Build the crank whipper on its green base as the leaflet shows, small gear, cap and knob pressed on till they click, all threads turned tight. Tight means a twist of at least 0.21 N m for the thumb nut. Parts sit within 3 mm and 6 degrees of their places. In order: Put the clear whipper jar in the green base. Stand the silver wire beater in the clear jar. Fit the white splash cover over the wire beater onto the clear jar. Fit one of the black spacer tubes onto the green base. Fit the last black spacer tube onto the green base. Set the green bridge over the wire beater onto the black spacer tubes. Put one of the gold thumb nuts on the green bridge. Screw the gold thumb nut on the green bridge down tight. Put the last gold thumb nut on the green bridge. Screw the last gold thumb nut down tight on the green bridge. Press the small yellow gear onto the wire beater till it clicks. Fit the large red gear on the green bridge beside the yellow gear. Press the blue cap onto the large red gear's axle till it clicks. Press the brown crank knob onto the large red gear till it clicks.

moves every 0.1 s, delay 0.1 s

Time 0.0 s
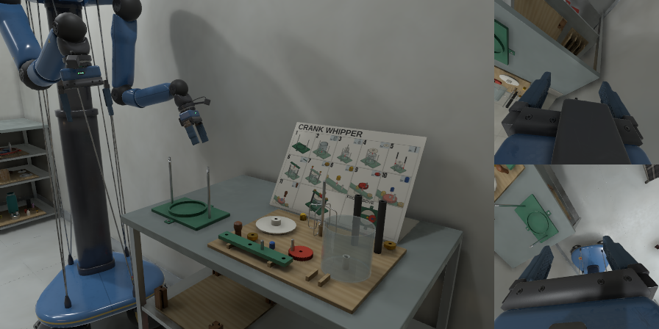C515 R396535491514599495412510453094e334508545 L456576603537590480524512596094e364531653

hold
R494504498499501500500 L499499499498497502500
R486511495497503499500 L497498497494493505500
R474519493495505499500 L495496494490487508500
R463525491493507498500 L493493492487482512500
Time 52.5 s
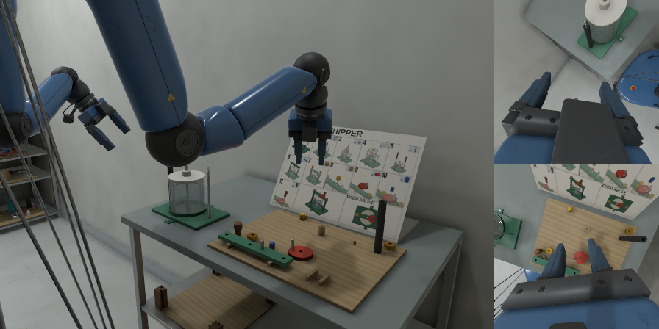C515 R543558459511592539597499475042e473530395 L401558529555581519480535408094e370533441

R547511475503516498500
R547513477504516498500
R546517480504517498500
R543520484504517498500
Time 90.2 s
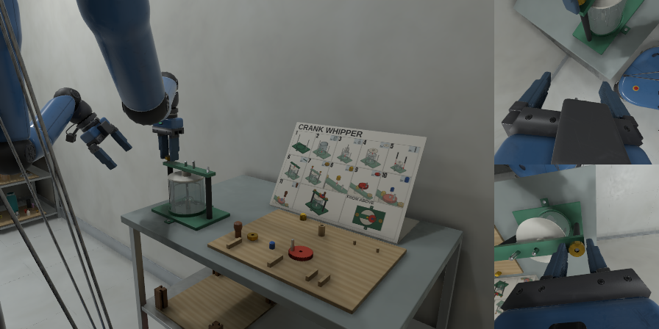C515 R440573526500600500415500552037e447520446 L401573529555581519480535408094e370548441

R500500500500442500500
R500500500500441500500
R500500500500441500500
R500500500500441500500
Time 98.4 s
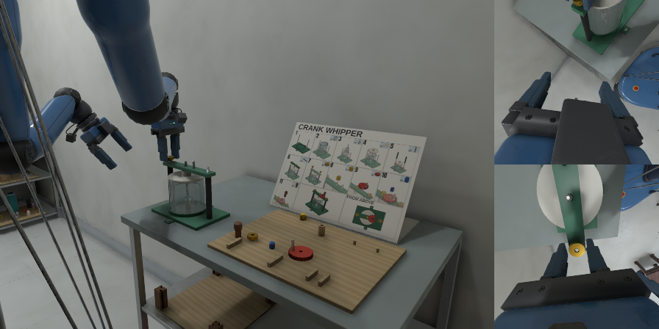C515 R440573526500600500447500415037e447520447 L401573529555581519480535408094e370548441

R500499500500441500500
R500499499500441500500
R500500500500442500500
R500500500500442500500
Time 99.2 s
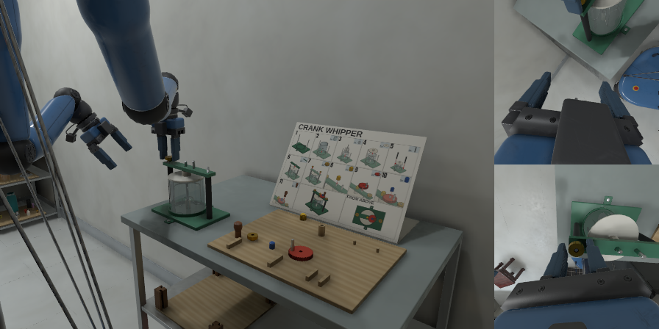C515 R440573526500600500594500467037e447520447 L401573529555581519480535408094e370548441

hold
hold
hold
R500500500500500500463
hold
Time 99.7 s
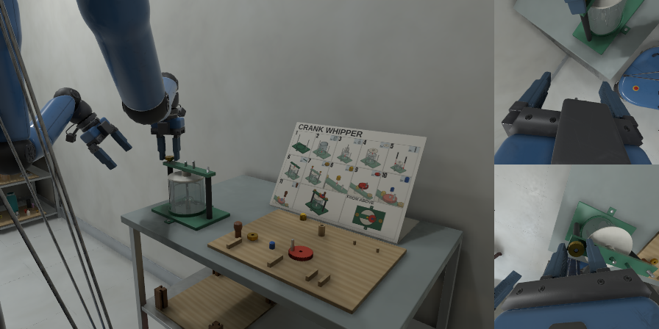C515 R440573526500600499599500486037e447520447 L401573529555581519480535408094e370548441

hold
hold
hold
R500499499
hold
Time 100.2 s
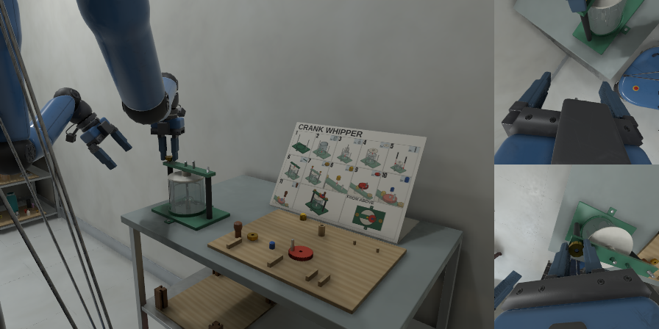C515 R440573526500600500599500486027e447520447 L401573529555581519480535408094e370548441

hold
R500499499500514500500
R500499499500538500500
R500499499500553499500
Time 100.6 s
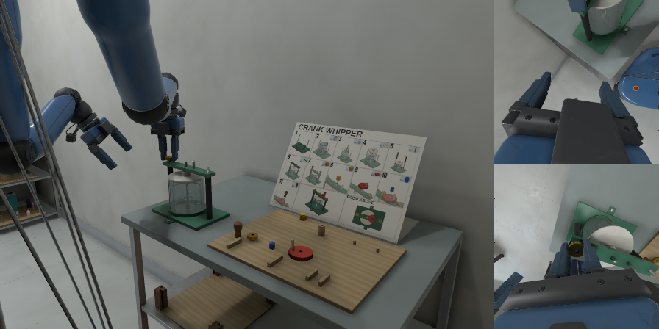C515 R440573526500600500597500478027e447520447 L401573529555581519480535408094e370548441

R500499499500558499500
R500499499500559500500
R500499499500559500500
R500499500500558499500
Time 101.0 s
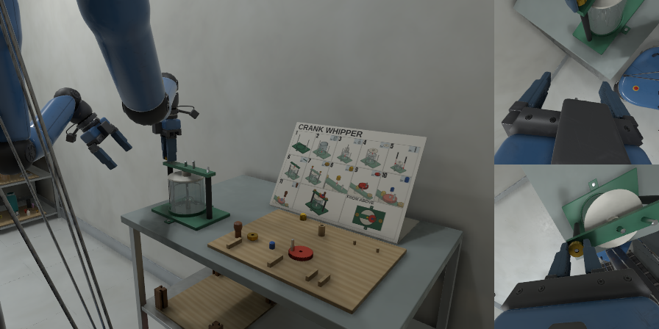C515 R440573526499600500547500412027e447521446 L401573529555581519480535408094e370548441

R500499500500558500500
R500499500500559500500
R500499500499559500500
R500499500500559500500
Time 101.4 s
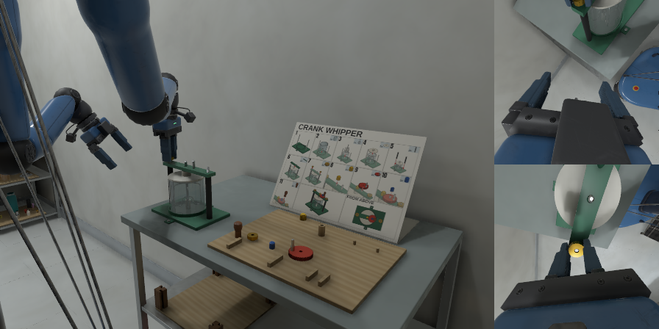C515 R440574526500600500461500408027e447521446 L401573529555581519480535408094e370548441

R500499500500559500500
R500499500500559500500
R500499500500559500500
R500499500500559500500
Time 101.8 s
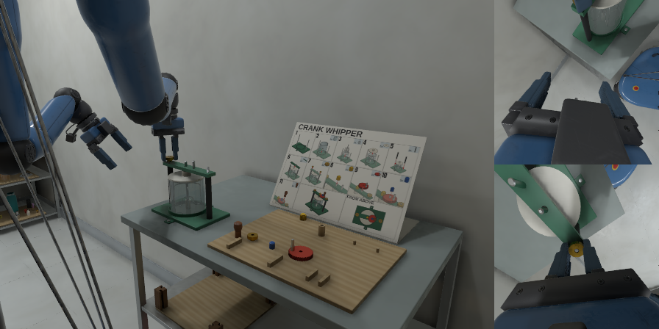C515 R440574526500600500404500473027e447521446 L401573529555581519480535408094e370548441

R500499500500559500500
R500499500500559500500
R500499500500558500500
R500499500500558500500
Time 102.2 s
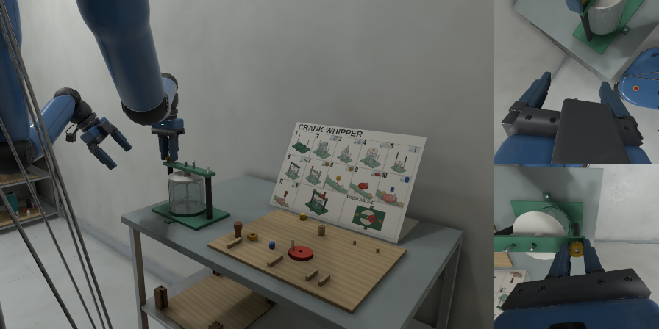C515 R440574526500600500419500559027e447521446 L401573529555581519480535408094e370548441

R500499500500559500500
R500499500500559500500
R500499500500559500500
R500499500500559500500
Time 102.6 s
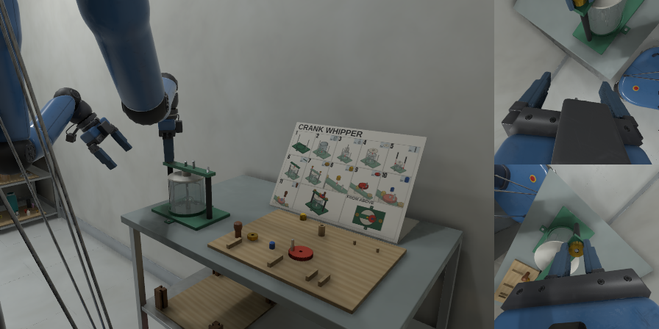C515 R440574526500600500495500600027e447520446 L401573529555581519480535408094e370548441

R500499500500559500500
R500499500500558500500
R500499499500558500500
R500499499500546500500
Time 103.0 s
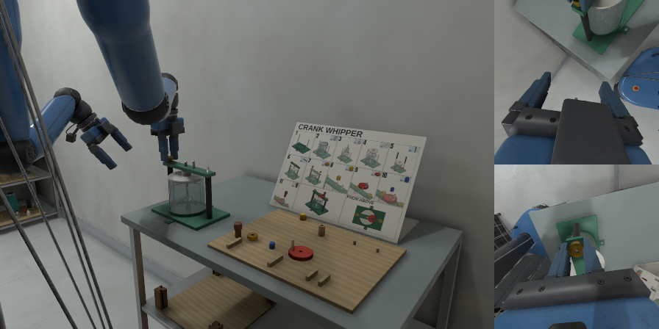C515 R440574526500600500575500566027e447520446 L401573529555581519480535408094e370548441

R500499499500522500500
hold
hold
R500499499500500500510
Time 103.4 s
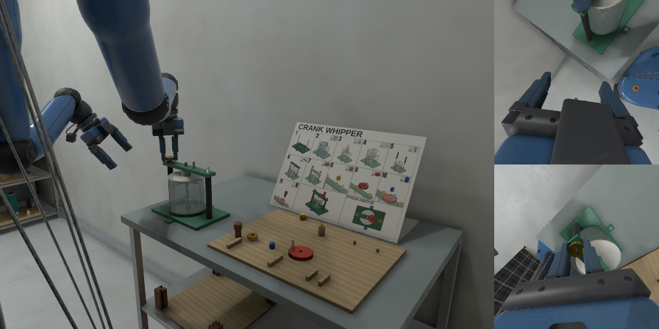C515 R440574526500600500595500530027e447521446 L401573529555581519480535408094e370548441

hold
hold
hold
R500500500500496500500
R500500500500475500500
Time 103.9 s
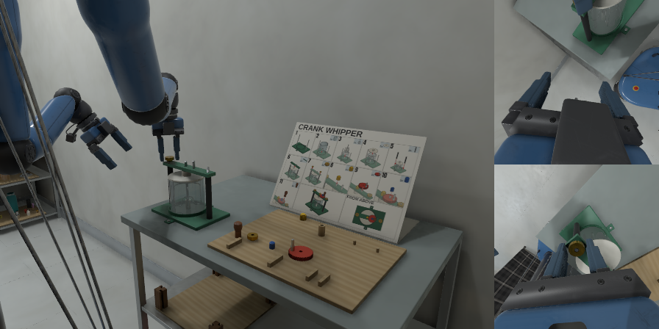C515 R440574526500600500595500530037e447521446 L401573529555581519480535408094e370547441

R500500500500453500500
R500500500500443500500
R500500500500442500500
R500500500500441500500
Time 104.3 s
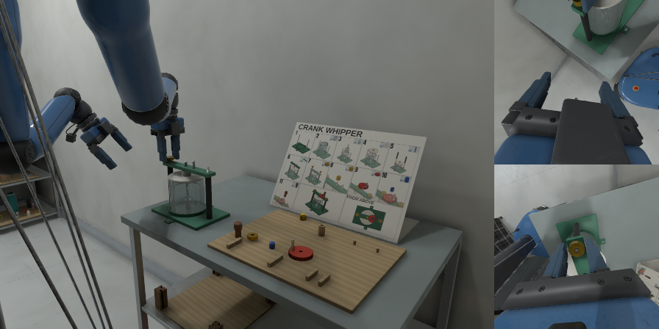C515 R440574526500600500562500579037e447521446 L401573529555581519480535408094e370548441

R500499500500441500500
R500499500500441500500
R500500500500442500500
R500500500500442500500
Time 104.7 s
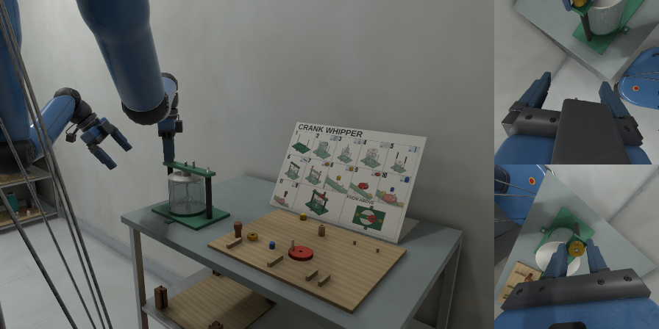C515 R440574526500600500477500597037e447520446 L401573529555581519480535408094e370548441

R500500499500441500500
R500500499500441500500
R500500500499442500500
R500499500499441500500
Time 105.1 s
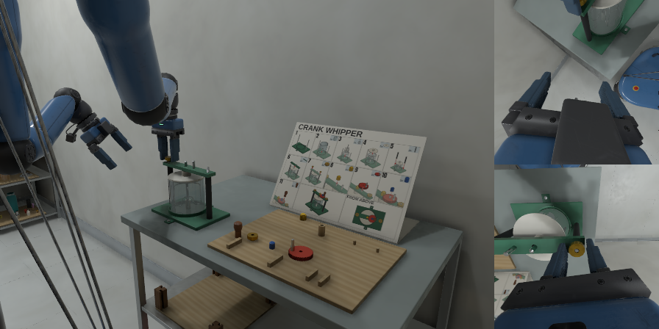C515 R440574526500600500410500543037e447521446 L401573529555581519480535408094e370548441

R500499500500441500500
R500500500500442500500
R500500500500441500500
R500499500500441501500
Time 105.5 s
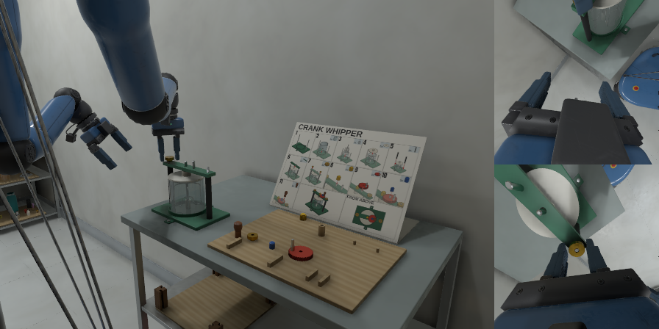C515 R440574526500600500410500457037e447520447 L401573529555581519480535408094e370548441

R500499500500442501500
R500500500500442500500
R500500500501441500500
R500499500501441500500
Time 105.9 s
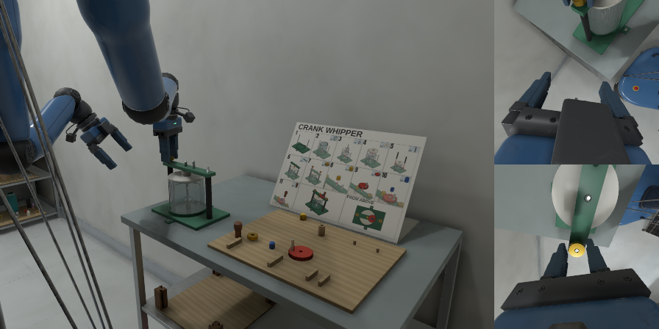C515 R440574526500600499478499403037e447520447 L401573529555581519480535408094e370548441

R500500499500441500500
R500500499500441500500
R500500500500442500500
R500500500500442500500
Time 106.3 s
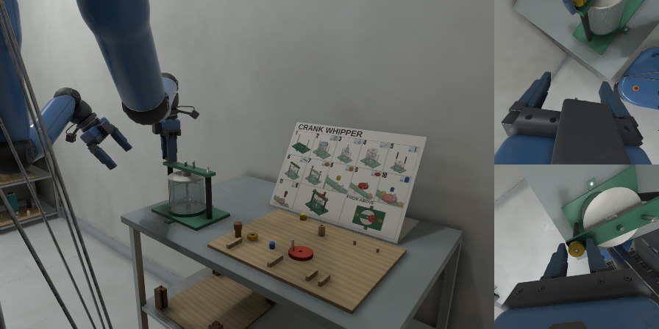C515 R440574526500600500563500422037e447520446 L401573529555581519480535408094e370548441

R499499500500445500500
R500499500500466500500
hold
R500500500
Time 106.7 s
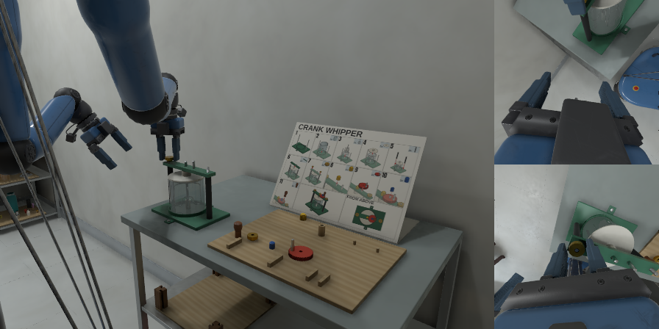C515 R440574526500600500599500484037e447520447 L401573529555581519480535408094e370548441

R500500500500500500500
hold
R500499500500500500463
hold
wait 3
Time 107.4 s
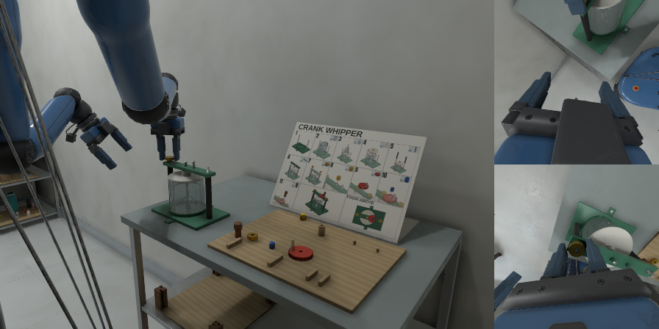C515 R440574526500600500599500486037e447520447 L401573529555581519480535408094e370548441

R500500499
R500500499500504500500
R500500499500525500500
R500500499500547500500
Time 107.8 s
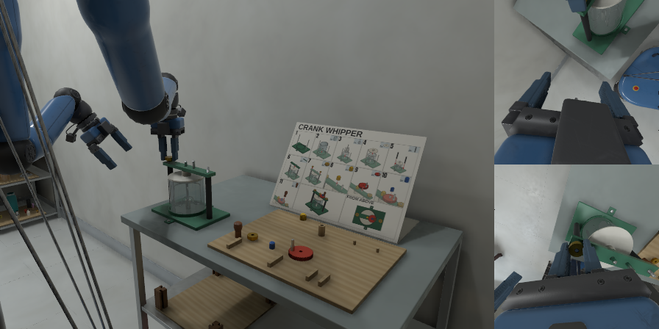C515 R440574526500600500599500483026e447520447 L401573529555581519480535408094e370548441

R500500499500557500500
R500500500500559500500
R500500500500558500500
R500500500500558500500
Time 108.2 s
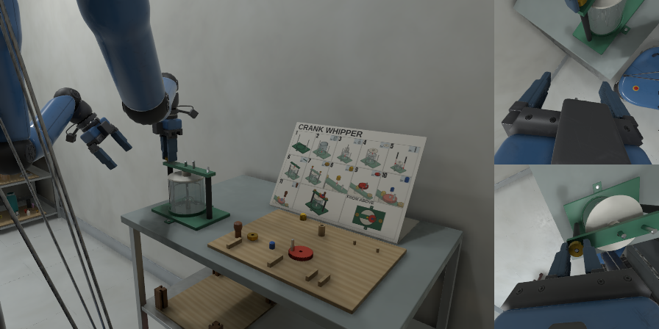C515 R440574526500600500557500418026e447520447 L401573529555581519480535408094e370548441

R500500500500559500500
R500500500500559499500
R500500500500559499500
R500500500500559500500
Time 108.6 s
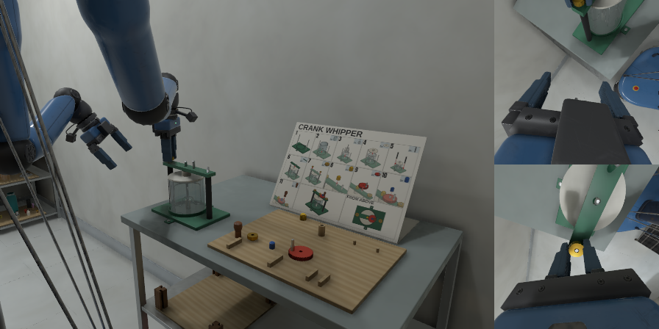C515 R440574526500600500472500404026e447520446 L401573529555581519480535408094e370548441

R500500500500559500500
R500500500500559500500
R500500500500558500500
R500500500500559500500
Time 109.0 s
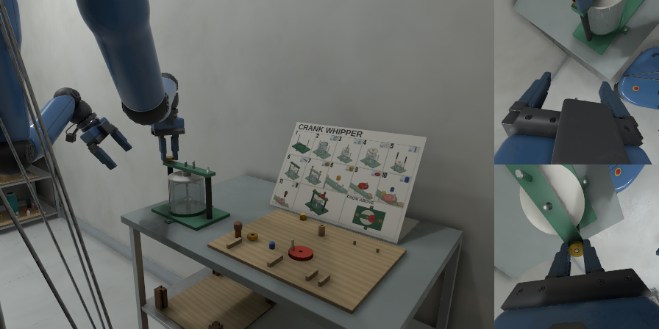C515 R440574526500600500407500463026e447520446 L401573529555581519480535408094e370548441

R500500500500559500500
R500500500500559500500
R500500500500559500500
R500500500500558500500
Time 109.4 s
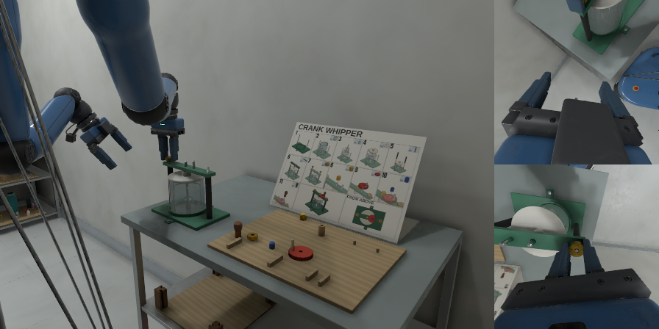C515 R440574526500600500413500549026e447521446 L401573529555581519480535408094e370548441

R500500500500558500500
R500500500500559500500
R501500500500559500500
R501500500500559500500
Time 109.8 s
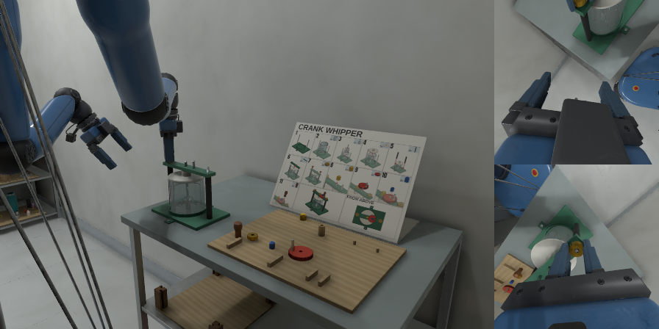C515 R440574526500600500484500599026e447521446 L401573529555581519480535408094e370548441

R501500500500559500500
R500500500500558500500
R500500500500558500500
R500500500500555500500
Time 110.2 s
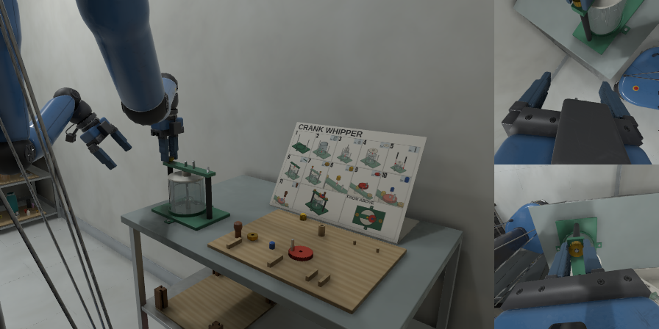C515 R440574526500600500567500574026e447521446 L401573529555581519480535408094e370548441

R500500499500534500500
R500500499500512500500
hold
hold
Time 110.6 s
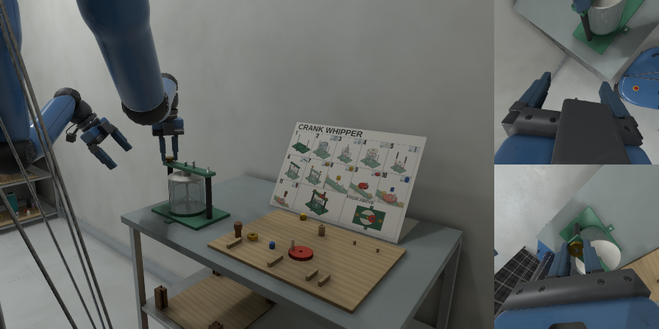C515 R440574526500600500595500530026e447521446 L401573529555581519480535408094e370548441

R500500499500500500510
hold
hold
R500500500
R500500500500495500500
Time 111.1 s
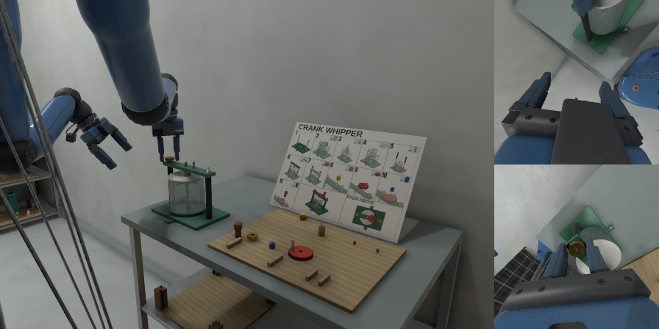C515 R440574526500600500595500530036e447521446 L401573529555581519480535408094e370548441

R500500500500475500500
R500500500500454500500
R500499500500445500500
R500499500500443500500
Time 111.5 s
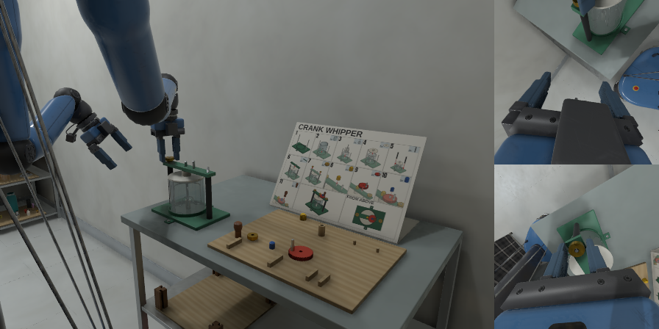C515 R440574526500600500578500562036e447521446 L401573529555581519480535408094e370548441

R500500500500442500500
R500500500500442500500
R500499500500442500500
R500499500499442500500
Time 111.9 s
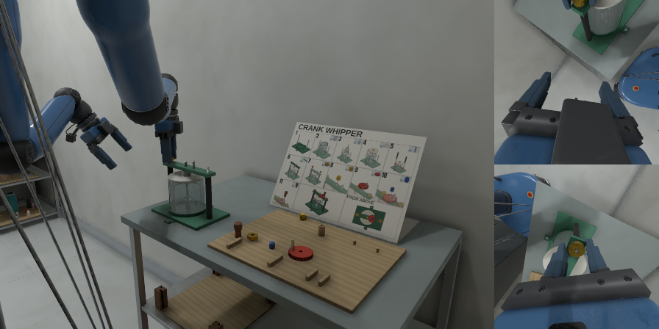C515 R440574526500600500502500600036e447521446 L401573529555581519480535408094e370548441

R500500500499442500500
R500500500500443500500
R500500500500443501500
R500499500500442500500
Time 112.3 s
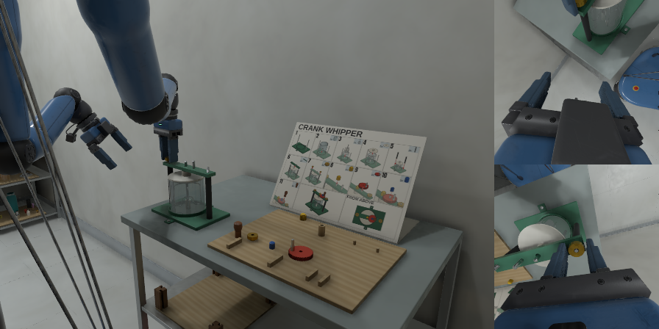C515 R440574526500600500424500565036e447520447 L401573529555581519480535408094e370548441

R500499500500442500500
R500500499500442500500
R500500500500443500500
R500500500500443500500
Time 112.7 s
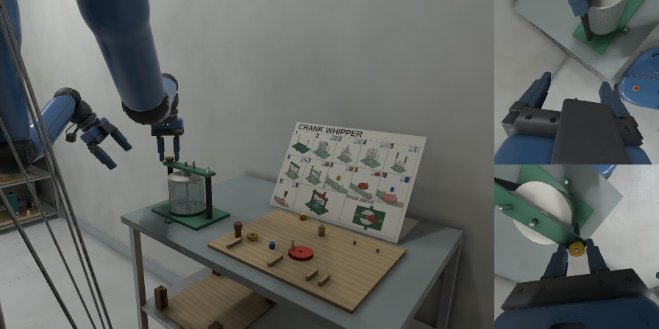C515 R440574526500600500402500482036e447520447 L401573529555581519480535408094e370548441

R500500500500442500500
R500500499500442500500
R500499500500442500500
R500499500500442500500
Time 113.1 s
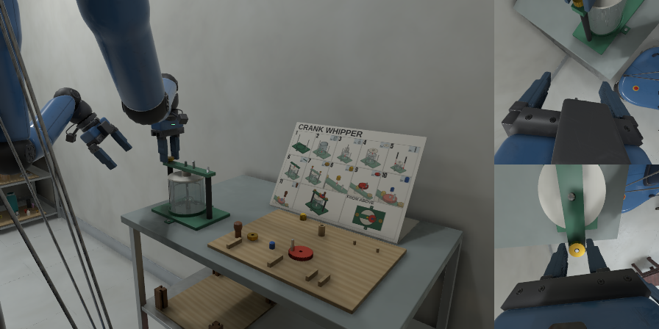C515 R440574526500600500451500413036e447520446 L401573529555581519480535408094e370548441

R500500500500443500500
R500500499500443500500
R500500500500442500500
R500500500500442500500
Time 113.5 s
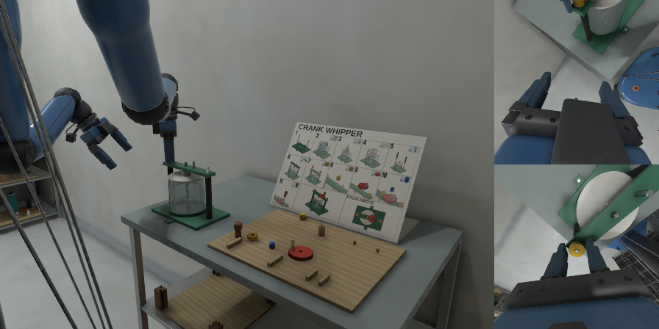C515 R440574526500600500536500407036e447520446 L401573529555581519480535408094e370548441

R500499500500443500500
R500499500500446500500
R500500500500467500500
R500500499500489500500
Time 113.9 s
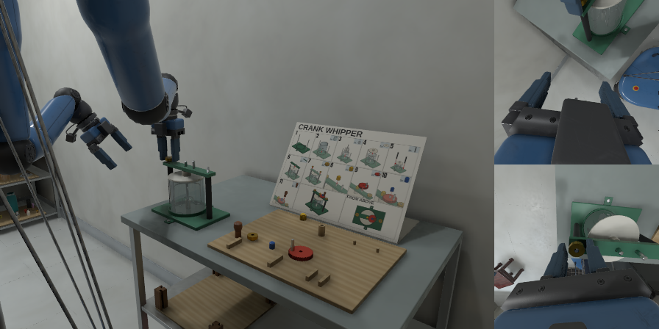C515 R440574526500600500594500466036e447520447 L401573529555581519480535408094e370548441

hold
hold
R500500500500500501464
hold
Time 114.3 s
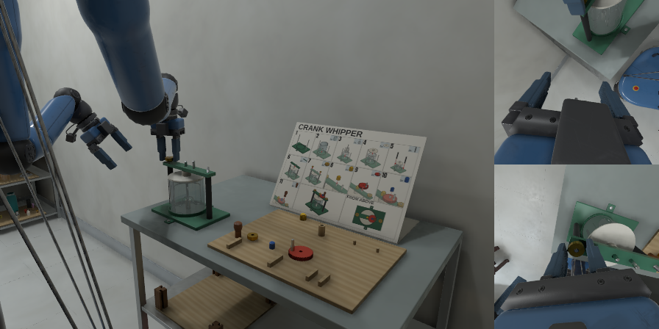C515 R440574526500600500597500476036e447520446 L401573529555581519480535408094e370548441

R500500500500500500500
hold
hold
hold
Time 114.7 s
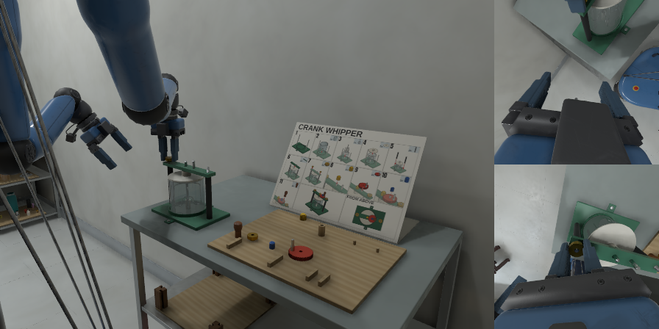C515 R440574526499600500597501476026e447520446 L401573529555581519480535408094e370548441

R500499500500504500500
R500500500500525499500
R500500500500547499500
R500500500500556500500
R500500500499558500500
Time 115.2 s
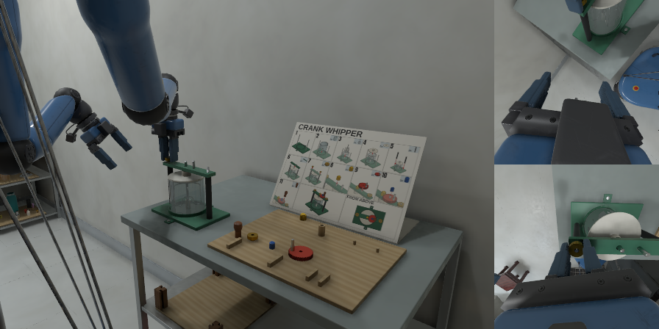C515 R440574526500600500582500443026e447521446 L401573529555581519480535408094e370548441

R500500500499558500500
R500500500499558500500
R500500500499558500500
R500500500499558500500
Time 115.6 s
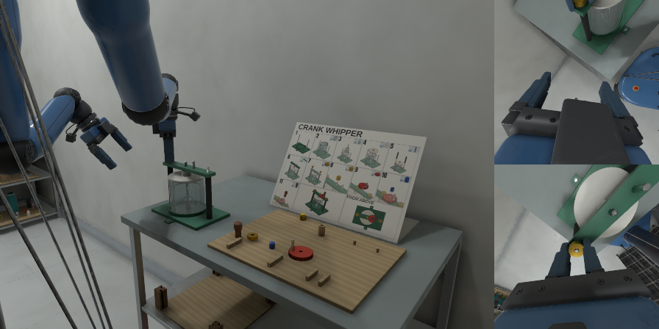C515 R440574526500600500507500400026e447521446 L401573529555581519480535408094e370548441

R500500500499558500500
R500500500499558500500
R500500500499558500500
R500500500499558500500
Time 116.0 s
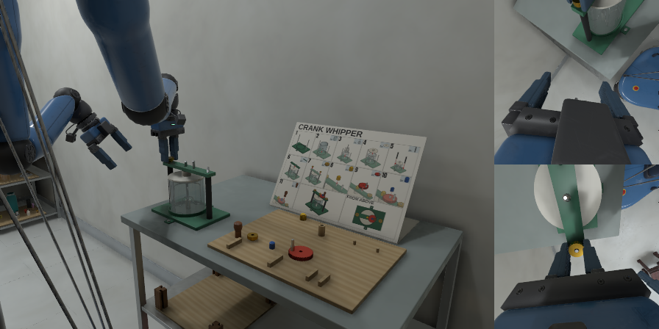C515 R440574526500600500427500431026e447521446 L401573529555581519480535408094e370548441

R500500500500558500500
R500500500500558500500
R500500500500558500500
R500500500500558500500
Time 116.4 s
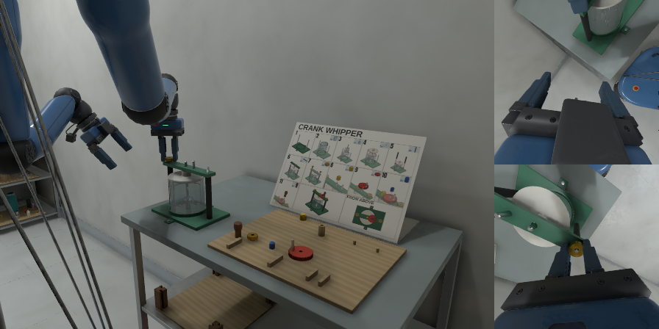C515 R440574526500600500401500513026e447520446 L401573529555581519480535408094e370548441

R500500500500558500500
R500500500500558500500
R500500500500558500500
R500500500500558500500
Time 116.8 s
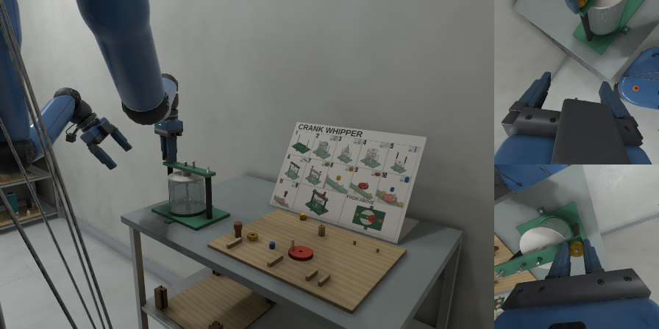C515 R440574526500600500447500585026e447520446 L401573529555581519480535408094e370548441

R500500500500558500500
R500500500500558500500
R500500500500558500500
R500500500500554500500
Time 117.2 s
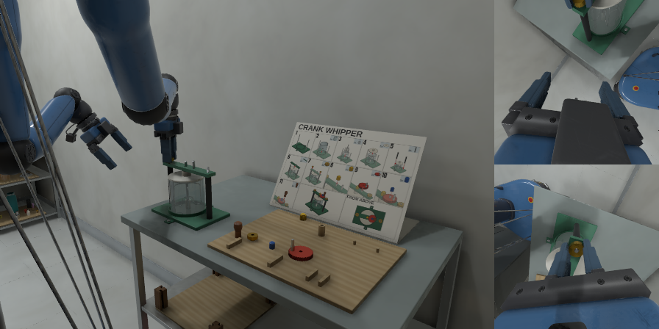C515 R440574526500600500532500595026e447520446 L401573529555581519480535408094e370548441

R500500500500535500500
hold
hold
hold
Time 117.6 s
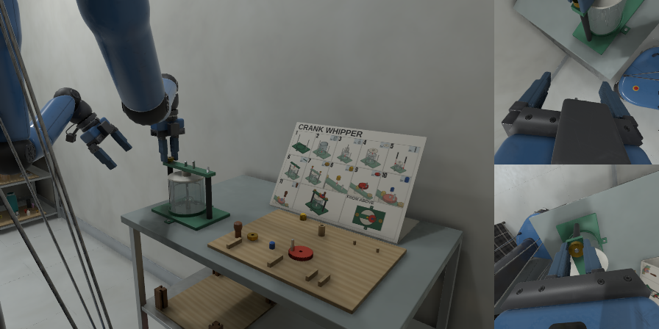C515 R440574526500600500575500567026e447521446 L401573529555581519480535408094e370548441

hold
R500500500500499500500
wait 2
R500500500500517500500
R500500500500533500513
R500500500500525500500
hold
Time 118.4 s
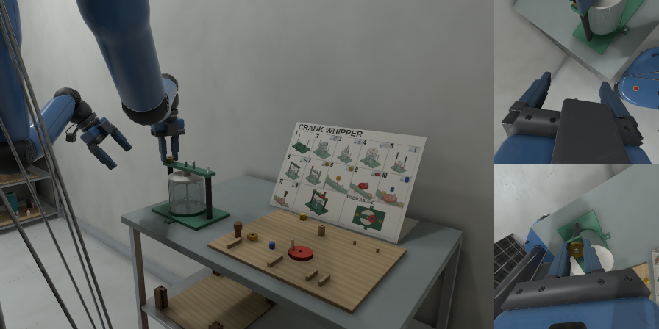C515 R440574526500600500588500547027e447521446 L401573529555581519480535408094e370548441

hold
hold
hold
hold
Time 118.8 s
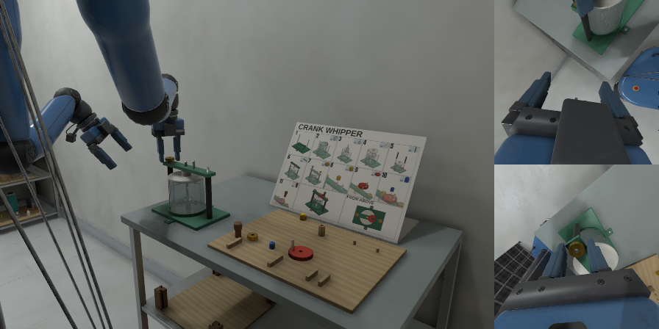C515 R440574526500600500592500540039e447521446 L401573529555581519480535408094e370548441

hold
R500490499
R503481500500499500500
R512478501500495500500
R523480501499490500500
